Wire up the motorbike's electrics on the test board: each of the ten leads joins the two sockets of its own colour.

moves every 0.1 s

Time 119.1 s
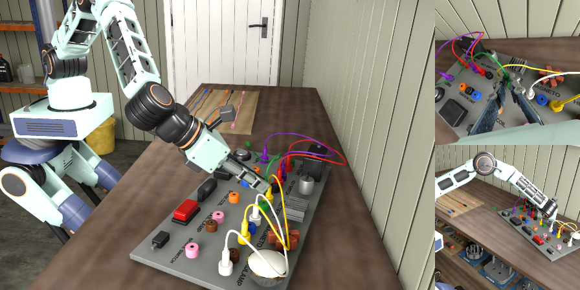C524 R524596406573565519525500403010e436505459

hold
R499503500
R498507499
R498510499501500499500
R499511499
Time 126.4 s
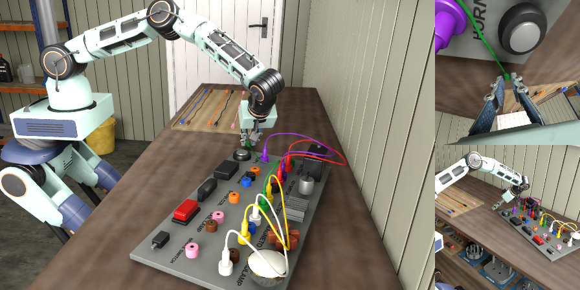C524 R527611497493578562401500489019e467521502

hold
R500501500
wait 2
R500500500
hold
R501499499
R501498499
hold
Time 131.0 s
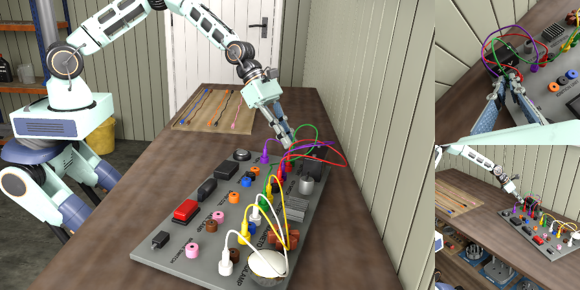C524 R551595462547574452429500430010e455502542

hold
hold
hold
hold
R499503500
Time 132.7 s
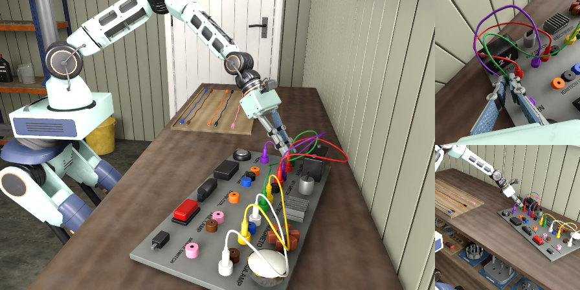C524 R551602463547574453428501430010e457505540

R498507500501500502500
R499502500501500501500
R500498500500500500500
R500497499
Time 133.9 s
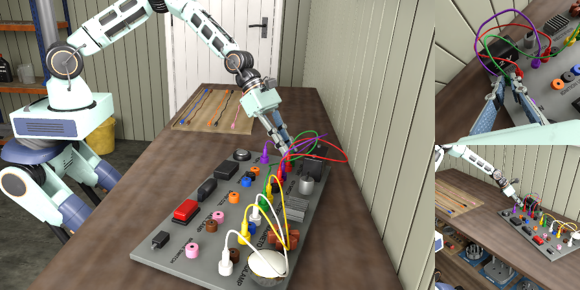C524 R551601463547574453428501430015e456504540

R495486506
R492477510500500501500
R489470514502496503500
R486467518505490506500
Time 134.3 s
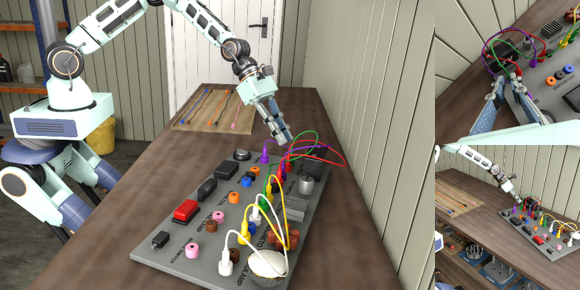C524 R548592467547576455430501428015e451497543

R486467519507485509500
R486471520508481511500
R487477522508479512500e481476472
R486483523507479513500e487485478
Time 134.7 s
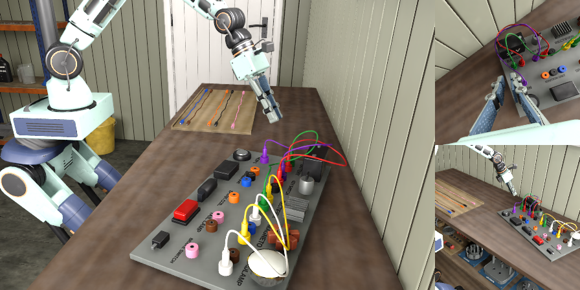C524 R541579475544586475451500413015e440483531

R487491526506480513500
R486497526506480514500
R485501527505479514500
R485504528503479514500
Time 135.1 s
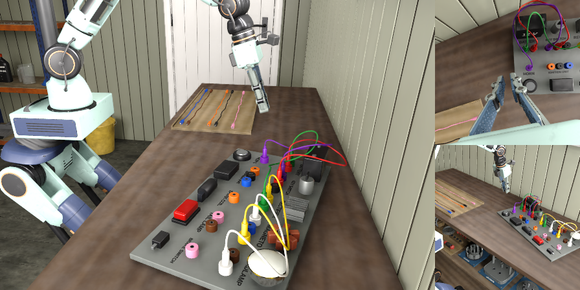C524 R535577486530595493479500402015e438480525

R486505528502480514500
R486505528501480515500
R487504529500480515500
R487504529499480514500
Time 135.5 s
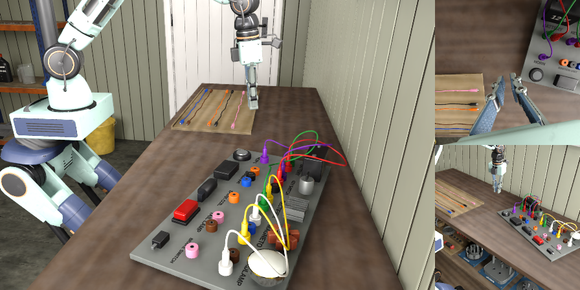C524 R529579499510600500510500400015e442484525

R487505530498480514500
R487505530497480514500
R488505530496480513500
R487505530495480513500
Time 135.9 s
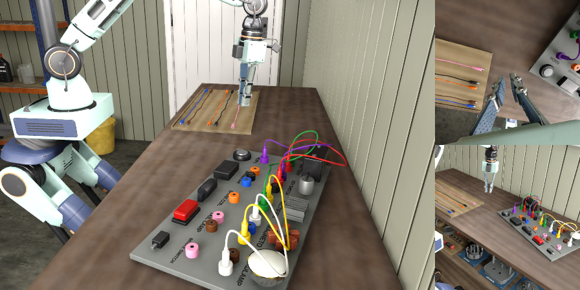C524 R523581512490599495539500408015e447489530

R487505530493481512500e508515524
R487506532493481512500
R487506532492480511500
R487507531491480511500
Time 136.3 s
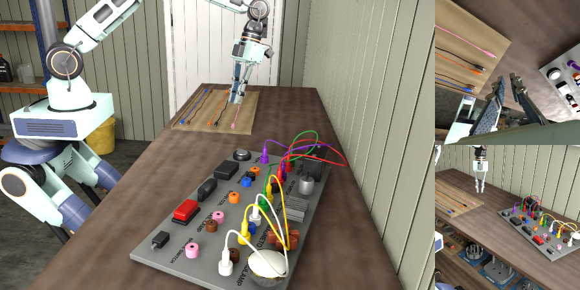C524 R517583525476595479565500424015e449495541

R486508532490480510500
R487511532489480509500
R487513531489480508500
R487517530488480508500
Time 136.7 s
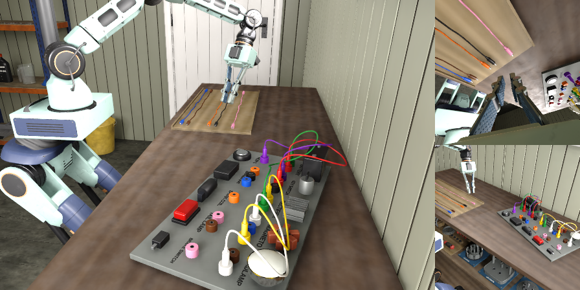C524 R511588539473586456585500447015e448501554

R487519528488481507500
R488522527488482505500
R489522524489483504500
R491520520491486503500
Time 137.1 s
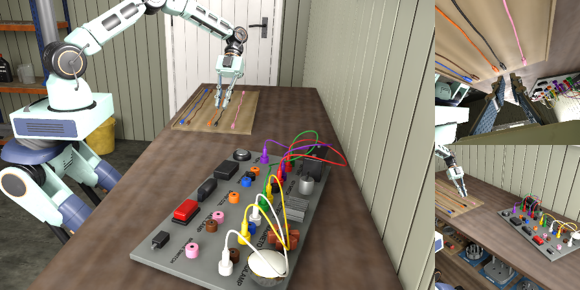C524 R506597551481574435596500472015e444509568

R493515513493490502500
R496510508496494501500
R498505504498497500500
R499501501
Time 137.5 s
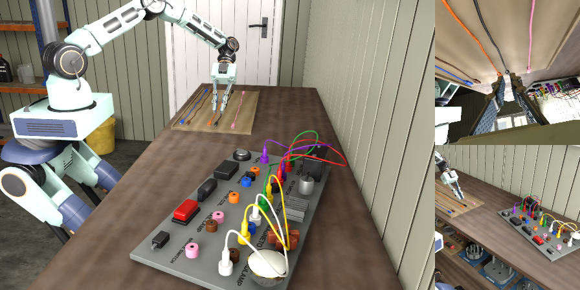C524 R504601556487568428598500483015e442513573

hold
R500500500
hold
R500501498
R499501495500499500500
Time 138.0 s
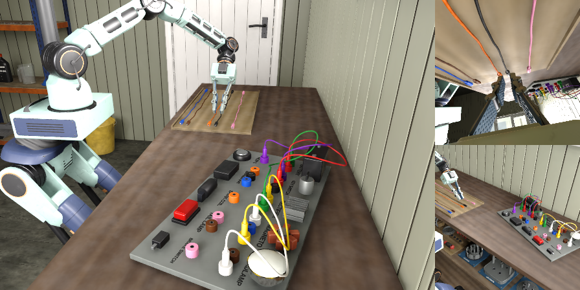C524 R504601555487568428598500483015e442513573

R499503488e496495500
R497505481
R497507479
R498508482500499500500
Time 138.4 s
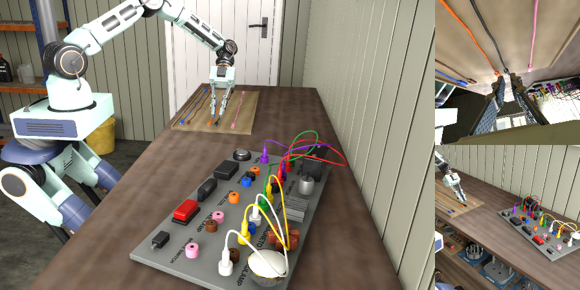C524 R503604548488568428599500484015e441510572

R498510488
R499510495
R500510499
R500508500
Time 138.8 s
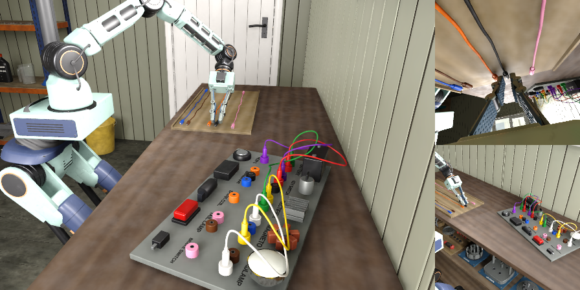C524 R503608545489568428599500484015e441511572

R500505500
hold
hold
R500502500500500500485
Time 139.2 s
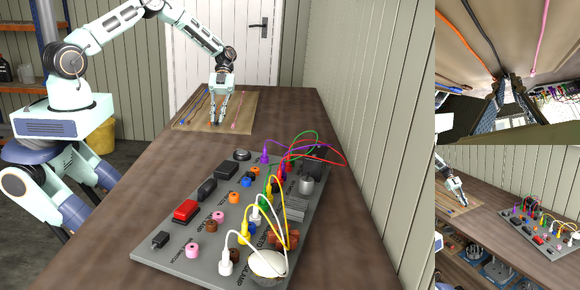C524 R503609545489568428599500484015e442512572

hold
hold
hold
hold
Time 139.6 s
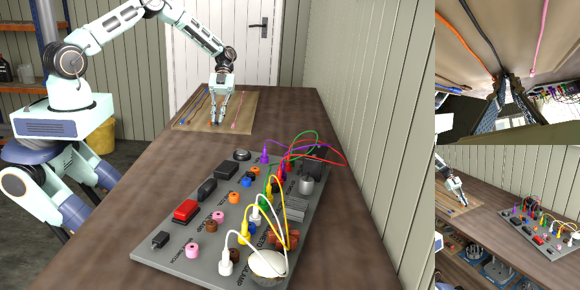C524 R503609545489568427599499485011e442512572

hold
R499499500501500501500
R499494499502500500500
R499483496504501499500
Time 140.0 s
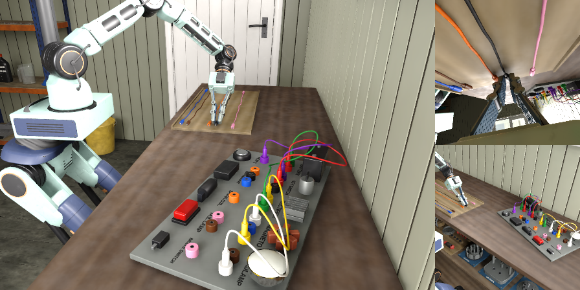C524 R503607545489569429599500485010e441510572

R498472493506501499500
R496463486509503499500
R493457478511507498500
R490454471513510497500
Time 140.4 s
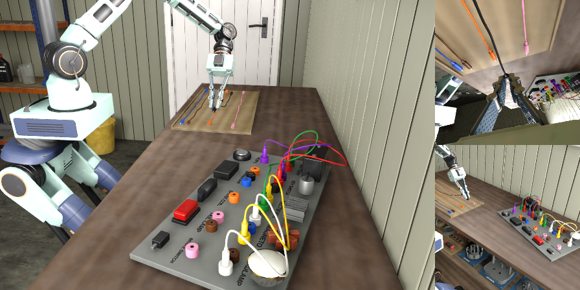C524 R500590537487580441597499478010e436494561

R488454465514511497500e478456459
R487457460515512496500e476461457
R486462455515513495500
R486467451514513495500
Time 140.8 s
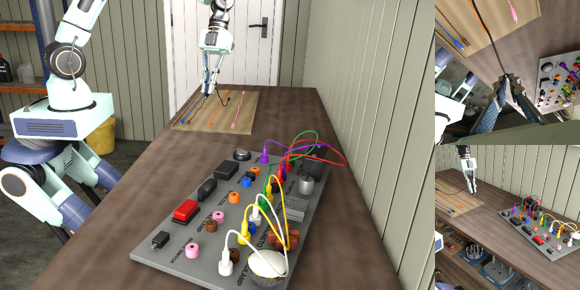C524 R494572518485592464592500460010e425476542

R486471448513512494500
R488476446513512493500
R491479444514513492500
R499484444514513492500
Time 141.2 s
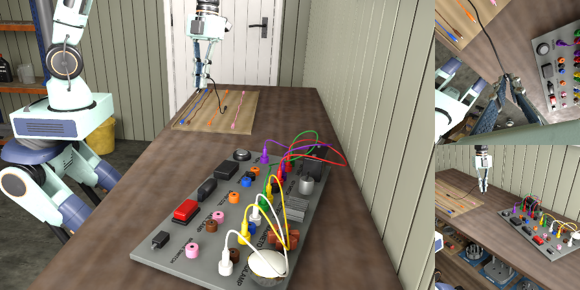C524 R490562494490599487582500443010e415468525

R508489445513513490500
R518496447512513489500
R526502448511513489500
R532507452510512489500e532515479
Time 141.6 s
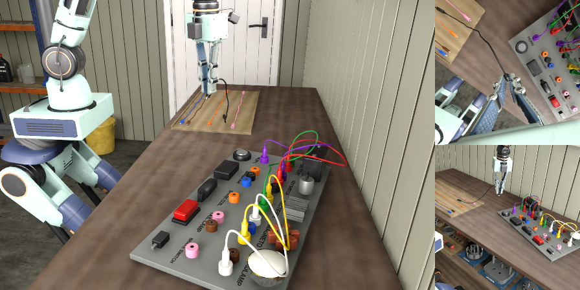C524 R498561471505600506570501429010e421470515

R535510455509512488500e532518476
R536511455509512488500e529519472
R535512456508512487500e525520468
R536512457508512487500e521522467
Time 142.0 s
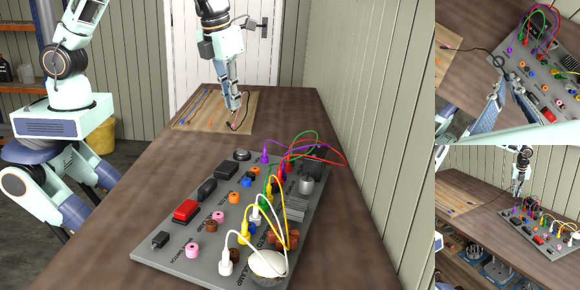C524 R512565454521596516558501419010e435479502

R535512458507512486500e518523466
R535513458507512486500
R535514459507512486500
R531521463506512485500
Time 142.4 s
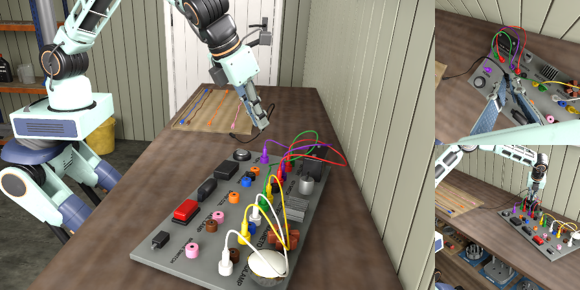C524 R528572433545587521542501409010e442490487

R524533471505513485500
R515540482504512486500
R507542491503509489500
R502537497502506492500
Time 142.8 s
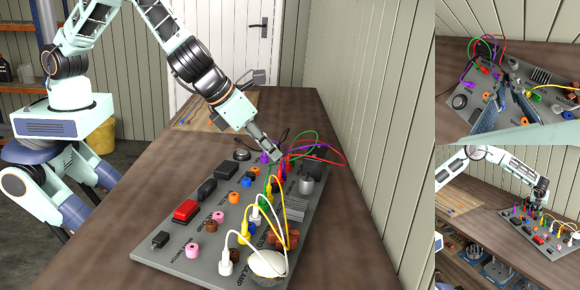C524 R533588425564575518528500404010e443496477

R501528501502504496500e504507495
R501518502501502499500
R501513503
R500508501
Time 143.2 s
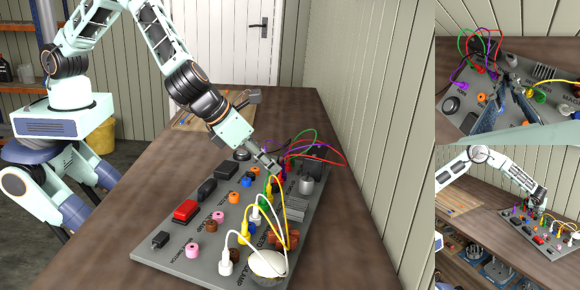C524 R534596425566573517525500403010e444499475

hold
hold
hold
R499503501499500500500
R498506500
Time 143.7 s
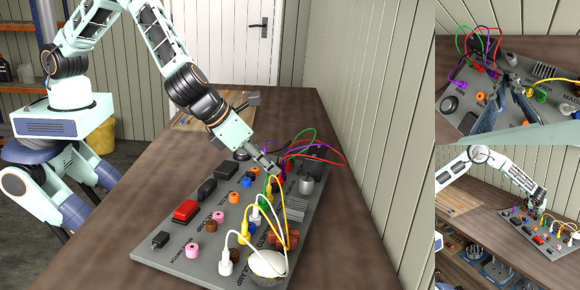C524 R533597425566573517525500403010e444499475

R499509500499500499500
R499511500
R498512500500500500500
R498511500500500502500
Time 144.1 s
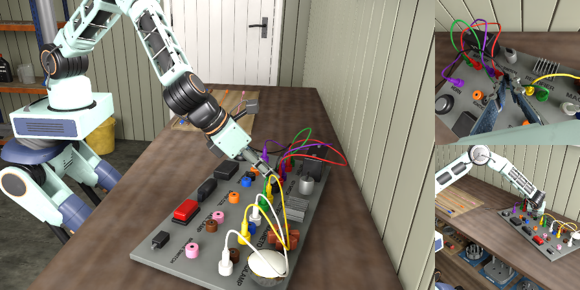C524 R533601425567573517525499403010e444501473

R498513501500500503500
R497518501500500504500
R496521502
R496520503
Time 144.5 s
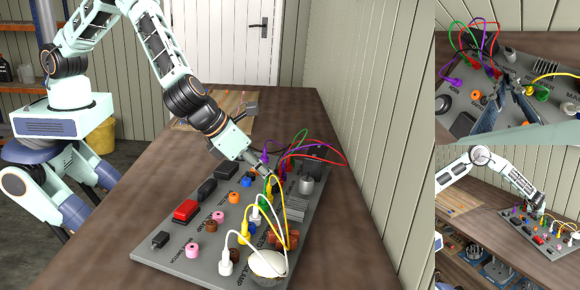C524 R533602425567573516525498403010e445501473

R496520503501500505500
R496517503
R497511502500499504500
R498506502500499503500
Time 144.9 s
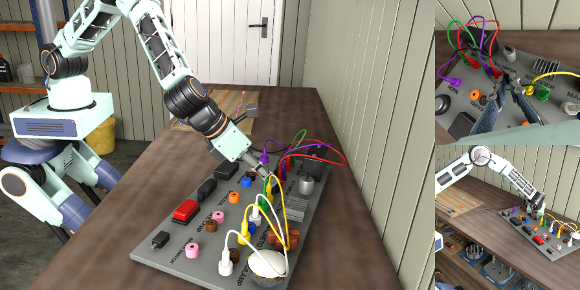C524 R533603425566573516525498403010e445502473

R498501501501499501500
R499497501501500500500
R499496501
hold
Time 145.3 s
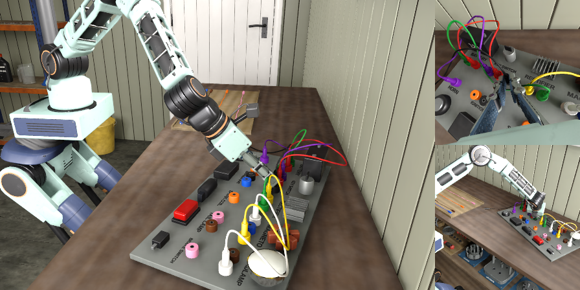C524 R533603425566573516525499403010e445501473

hold
R499496501500499499510
R499496501500499499508
hold
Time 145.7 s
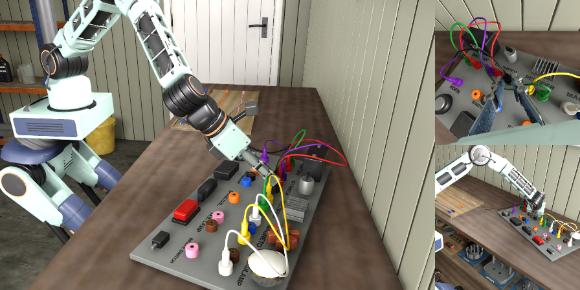C524 R533602425567573516525498403019e444501473

hold
R499498499
R497493498
R493485499500500501500
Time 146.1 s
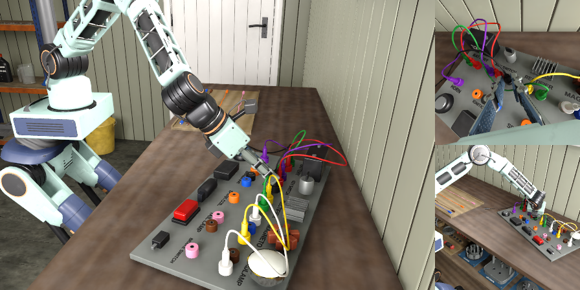C524 R532600425567573516525499403019e444500473

R488475500501501502500
R488467508500504504500
R489461518499508509500
R493462530498512513500e494468554
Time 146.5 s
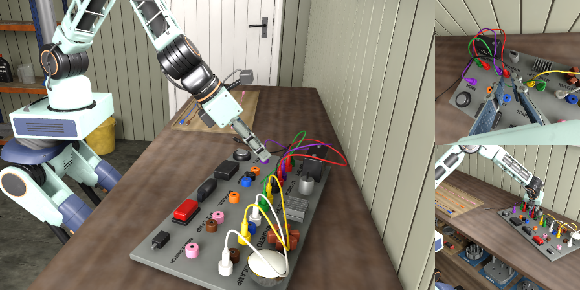C524 R527585430561579510517500401019e439489482

R496468535498516516500
R497478537499517518500
R498487536500518518500
R499494536502518518500
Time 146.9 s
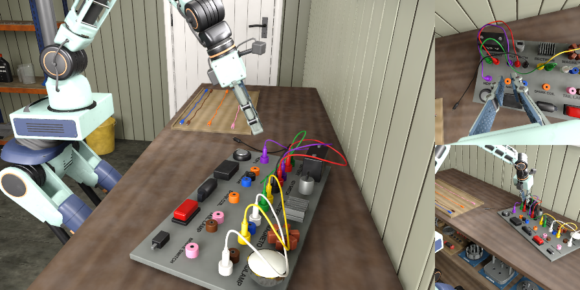C524 R525576446540591496491500400019e439482505

R499498535503518519500
R499500534503518519500
R499501534504518518500
R499501534506518517500e524524515
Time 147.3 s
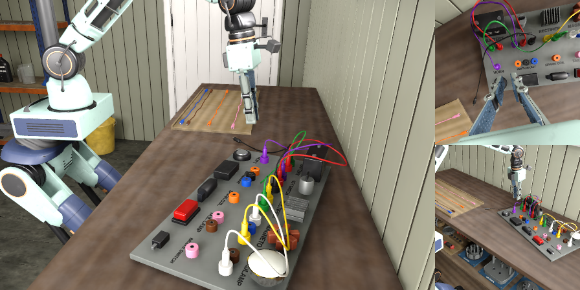C524 R525576461513599495464500407019e447488517

R499501533508518516500
R500502533509518516500
R500502532510518516500
R500504531511517514500
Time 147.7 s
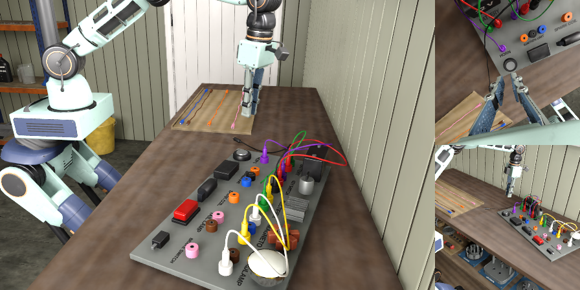C524 R525576473492600505443499418019e457499518

R499506531512518513500
R499511531513518513500
R499516530514518512500
R498522529514517510500
